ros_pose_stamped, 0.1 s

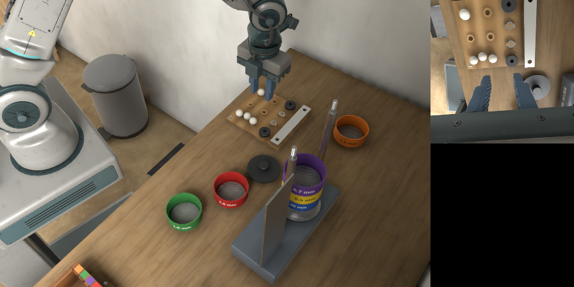R 522 -205 142, -1 0 -100, 22 -98 0, 32. Base. Camera 58 -698 822, 33 51 -79, 80 -60 -5
pose: {position: {x: 0.5217, y: -0.2053, z: 0.1421}, orientation: {x: 0.994, y: 0.110, z: -0.003, w: 0.001}}
gripper: {position: 0.0316}
base: {forward: 0.0000, left: 0.0000, turn_left: 0.000}

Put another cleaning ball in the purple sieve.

pose: {position: {x: 0.5578, y: -0.1665, z: 0.1201}, orientation: {x: 0.994, y: 0.110, z: -0.001, w: 0.000}}
base: {forward: -0.0002, left: 0.0000, turn_left: 0.000}
